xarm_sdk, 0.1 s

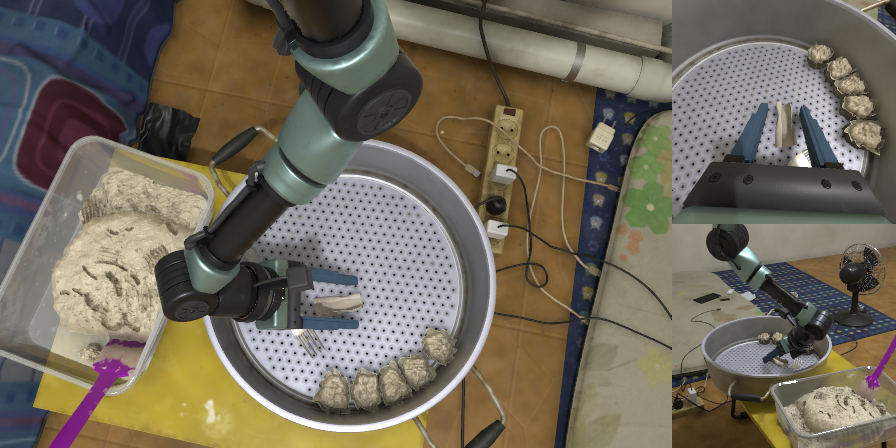R 182 122 276, -16 71 -68, 98 22 0, 46. Camera 277 117 1088, -24 -4 -97, -21 98 1
arm.set_servo_cartesian([182.1, 121.8, 276.0, -180.0, -47.0, 102.4])
arm.set_gripper_position(494)

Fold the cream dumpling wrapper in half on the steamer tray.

arm.set_servo_cartesian([182.6, 119.8, 275.4, -180.0, -47.0, 102.5])
arm.set_gripper_position(518)
